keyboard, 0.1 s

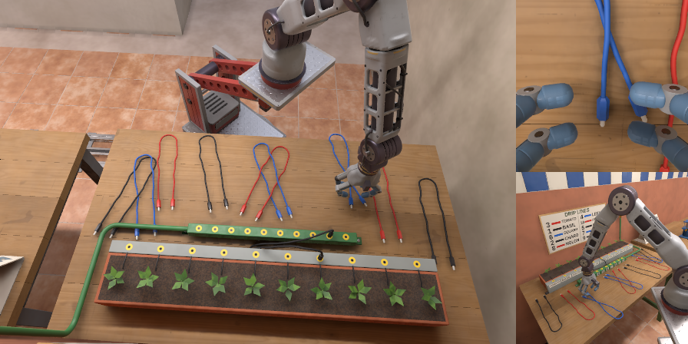R 322 899 437, 0 100 -1, 100 0 -3, 41, tips 18 -28 131, 18 28 130, -18 28 131, -18 -28 130. Base. Camera 939, 1 87 49, 100 -1 0

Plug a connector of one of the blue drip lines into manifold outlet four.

> a1 w3 i2 j1 x1
